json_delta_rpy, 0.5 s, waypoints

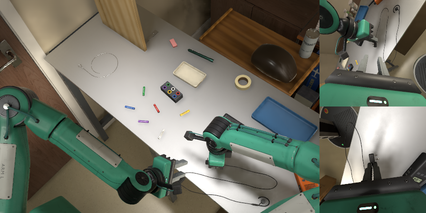R 419 -304 48, -8 1 -100, 99 -9 -8, 5. L 362 -195 150, 49 -54 -69, -72 20 -66, 30. Camera 19 -267 1149, 49 13 -86, 6 -99 -12

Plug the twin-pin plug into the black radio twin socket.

{"right": {"position": {"x": -21.4, "y": 28.9, "z": 33.6}, "rotation": {"roll": 1.0, "pitch": 33.0, "yaw": -16.4}, "grip": 0.00}, "left": {"position": {"x": 11.4, "y": -18.2, "z": -27.4}, "rotation": {"roll": 0.6, "pitch": -5.2, "yaw": -2.8}}}
